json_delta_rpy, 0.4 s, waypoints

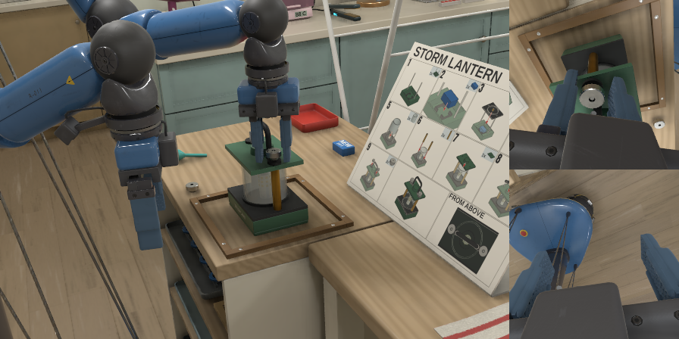R 312 -334 160, 1 0 -100, 0 -100 0, 94. L 500 -116 146, 0 0 -100, -98 22 0, 35. Base. Camera 404 -1068 539, 6 91 -40, 99 -10 -8

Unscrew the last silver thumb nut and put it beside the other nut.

{"right": {"position": {"x": -0.2, "y": 0.1, "z": 0.1}}, "left": {"position": {"x": -2.7, "y": 0.8, "z": 0.2}, "rotation": {"roll": 0.0, "pitch": 0.0, "yaw": -16.2}, "grip": 0.19}, "base": {"forward": 0.0, "left": -0.1, "turn_left": 0.0}}
